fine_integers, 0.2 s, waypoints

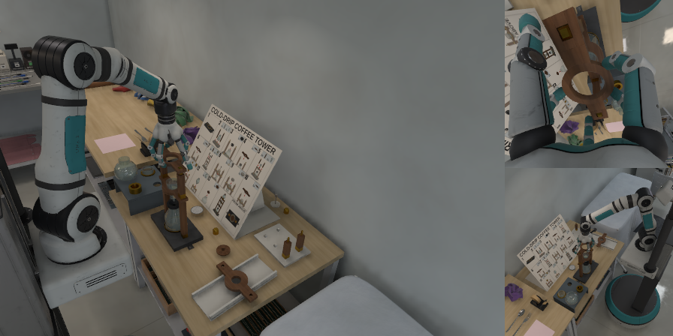R 437 268 353, 1 0 -100, -32 95 0, 147, tips 0 -102 142, 44 -15 147, 27 37 147, -57 78 144, -47 -16 147. Base. Camera 35 -762 1012, 51 67 -54, 82 -57 6
43731,26818,35261,-5139,30902,-27,14651,0,-10167,14197,4362,-1504,14686,2677,3716,14686,-5692,7767,14370,-4662,-1580,14715,0,0,0

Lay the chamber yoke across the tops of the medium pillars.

43742,26873,34148,-5137,30894,-24,13160,0,-10159,14202,3669,-1213,14560,2248,3041,14524,-5698,7759,14374,-3761,-1288,14565,-12,17,0
